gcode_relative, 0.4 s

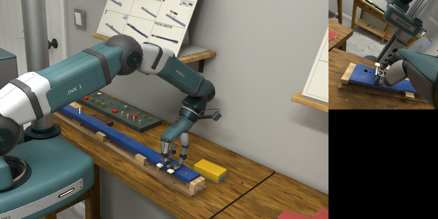R 96 512 936, 20 -9 -98, -28 -96 3, 15, tips 15 26 124, 15 68 126, 6 44 70. Base. Camera 778 -253 1547, -64 66 -39, 70 71 5

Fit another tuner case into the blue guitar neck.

G91 G1 X-0.1 Y0.8 Z13.9 A0.0 B0.0 C0.0 S13.7
M100 (middle) 0.0 -0.4 3.3
